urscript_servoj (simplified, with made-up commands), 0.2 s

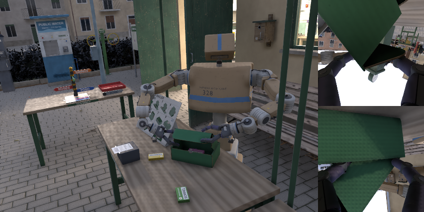R joints 84 35 -104 57 -53 63 -62, 435 -180 125, -22 84 -49, -97 -18 13, 72, tips 0 -42 146, 0 46 146. L joints 77 26 -83 70 -27 35 -15, 510 -7 215, 6 -95 -30, 96 14 -26, 62, tips 0 39 146, 0 -39 147. Torso joints 443. Base. Camera 1660 247 800, -87 -38 -33, -37 92 -8
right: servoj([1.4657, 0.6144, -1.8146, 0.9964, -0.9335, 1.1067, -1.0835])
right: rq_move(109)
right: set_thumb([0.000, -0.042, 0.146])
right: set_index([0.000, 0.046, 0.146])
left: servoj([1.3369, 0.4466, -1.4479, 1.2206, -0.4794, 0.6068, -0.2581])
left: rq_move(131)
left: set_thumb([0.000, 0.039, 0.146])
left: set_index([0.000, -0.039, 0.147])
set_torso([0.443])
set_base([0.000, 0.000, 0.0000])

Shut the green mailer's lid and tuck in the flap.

right: servoj([1.4485, 0.6272, -1.7975, 1.0140, -0.9214, 1.0679, -1.0929])
right: rq_move(138)
right: set_index([0.000, 0.041, 0.147])
left: servoj([1.2646, 0.4748, -1.4279, 1.2755, -0.4497, 0.5705, -0.2511])
left: rq_move(132)
left: set_thumb([0.000, 0.038, 0.146])
left: set_index([0.000, -0.040, 0.147])
set_base([0.000, 0.000, 0.0002])
